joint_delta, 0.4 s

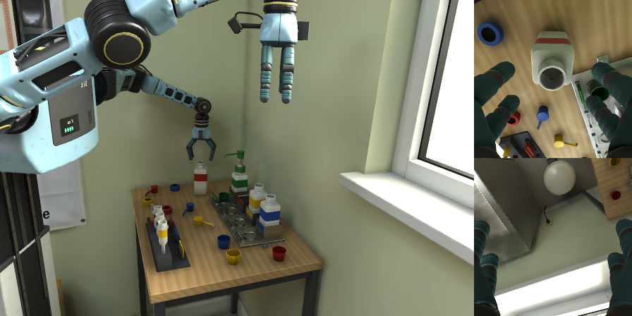R joints 123 -5 -132 16 -39 111 109, 576 -114 561, 0 0 -100, 0 100 0, 112, tips 19 -66 131, 19 66 131, -19 66 131, -19 -66 131. L joints 85 97 -110 72 -81 67 -23, 306 661 171, 0 -1 -100, 100 7 0, 69, tips 19 43 131, 19 -43 131, -19 -43 131, -19 42 131. Torso joints 833. Base. Camera 553 -787 642, -6 95 -31, 100 7 4

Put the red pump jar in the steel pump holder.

R499498500496500501499500 L490491485495508475502501t500500500i500500500m500500500r500500500 B500500500
